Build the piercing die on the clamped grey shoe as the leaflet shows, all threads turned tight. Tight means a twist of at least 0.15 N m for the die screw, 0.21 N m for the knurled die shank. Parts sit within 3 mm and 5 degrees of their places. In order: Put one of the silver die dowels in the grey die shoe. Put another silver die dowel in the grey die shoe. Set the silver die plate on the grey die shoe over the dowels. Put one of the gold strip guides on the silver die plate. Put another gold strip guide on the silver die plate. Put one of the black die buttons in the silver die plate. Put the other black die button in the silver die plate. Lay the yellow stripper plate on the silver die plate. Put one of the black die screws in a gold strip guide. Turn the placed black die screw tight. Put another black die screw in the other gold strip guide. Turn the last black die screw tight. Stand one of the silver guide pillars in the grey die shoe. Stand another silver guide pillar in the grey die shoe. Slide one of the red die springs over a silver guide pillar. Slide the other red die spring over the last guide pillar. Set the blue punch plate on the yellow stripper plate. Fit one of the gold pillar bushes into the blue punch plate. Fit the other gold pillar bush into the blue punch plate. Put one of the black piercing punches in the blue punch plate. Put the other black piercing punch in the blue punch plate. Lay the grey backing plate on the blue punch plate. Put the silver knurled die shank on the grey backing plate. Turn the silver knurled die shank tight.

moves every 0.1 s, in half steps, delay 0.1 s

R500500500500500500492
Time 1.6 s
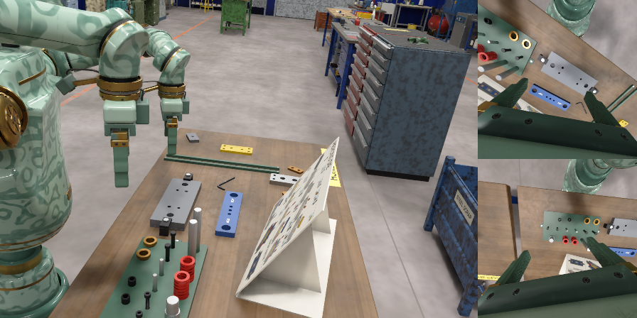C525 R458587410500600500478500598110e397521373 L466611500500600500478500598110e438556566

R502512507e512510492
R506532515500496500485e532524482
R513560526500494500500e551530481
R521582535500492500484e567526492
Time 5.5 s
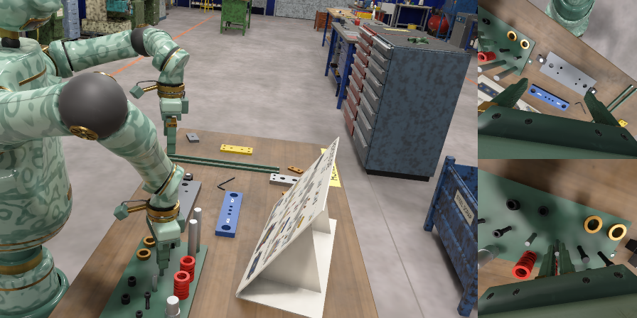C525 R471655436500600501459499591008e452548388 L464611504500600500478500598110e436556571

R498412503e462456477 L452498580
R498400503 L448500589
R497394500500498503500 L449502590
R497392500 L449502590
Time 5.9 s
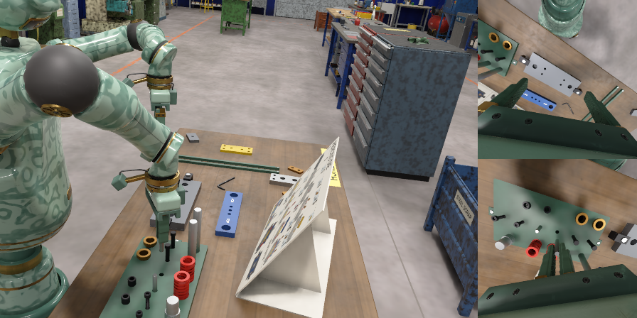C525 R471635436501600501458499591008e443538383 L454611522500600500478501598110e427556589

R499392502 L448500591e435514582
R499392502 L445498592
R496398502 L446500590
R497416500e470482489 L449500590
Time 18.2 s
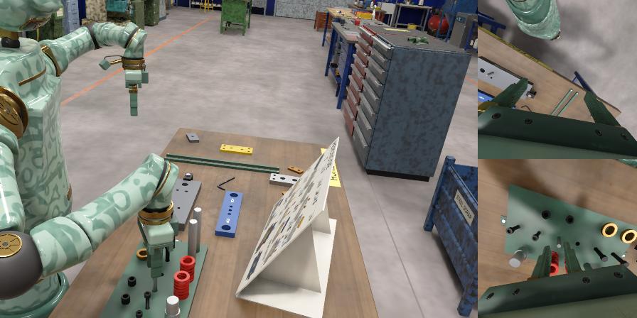C525 R469651423500600499459500591024e429601364 L428612567500600500478500598110e382565621

R501540506503502500500
R502536501
R500522500
hold
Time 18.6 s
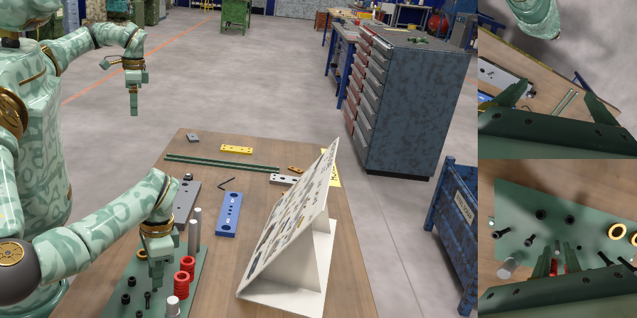C525 R470659424500600501460499592024e428606365 L428612567500600500478500598110e382565621

R498500499
R498500499498500499475
hold
R499498502500500500500
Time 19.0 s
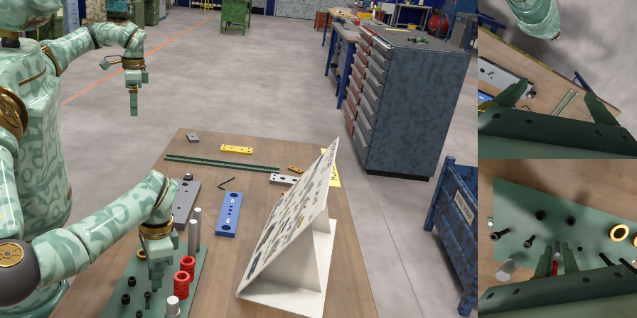C525 R469659424501600500460500592009e428606364 L428612567500600500478500598110e382565621

hold
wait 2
R500480500
R500458503
R502436520
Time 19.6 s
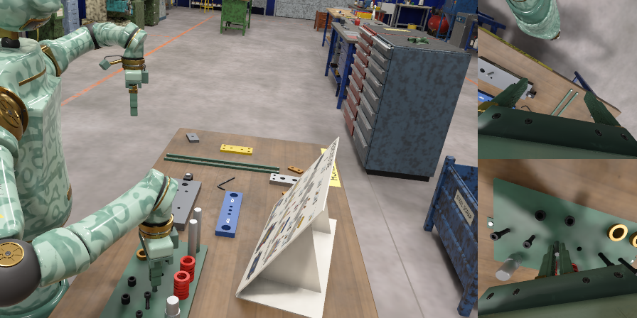C525 R470656424501600501460500592008e429604364 L428612567500600500478500598110e382565621

R502426542
R504438569
R506456589e573510566
R506474602
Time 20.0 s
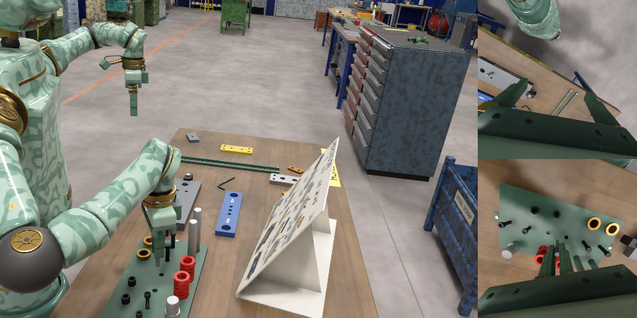C525 R470643435501600500461500592008e441602373 L428612567500600500478500598110e382565621

R505484606
R504494605
R504498605e555510592
R505500606e547512596
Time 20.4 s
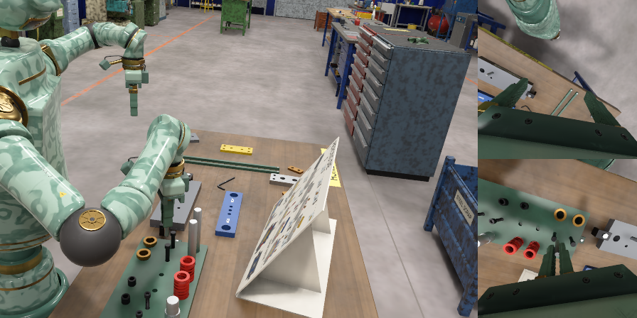C525 R471640457500600500461500592008e456603392 L428612567500600500478500598110e382565621

R505500606e540508598
R504500608501498498500e533506600
R504502605e523506600
R504502605e515504601
